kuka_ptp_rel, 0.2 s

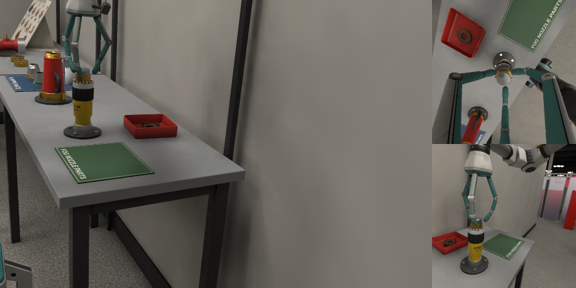R joints 68 27 -84 110 -110 93 81, 370 9 940, 0 0 -100, -100 -1 0, 46, tips 0 -31 199, 27 13 199, -23 17 200. Torso joints 470. Base. Camera 131 -1207 1189, 46 83 -33, 89 -45 10

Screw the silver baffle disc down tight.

PTP_REL {A1 0.31, A2 0.03, A3 0.28, A4 0.28, A5 0.41, A6 0.38, A7 0.16}
GRIP(46.8)
SET_thumb({thumb_x 0.0, thumb_y 2.7, thumb_z 0.5})
SET_index({index_x -2.7, index_y -0.5, index_z 0.0})
SET_middle({middle_x 1.4, middle_y -2.1, middle_z 0.0})
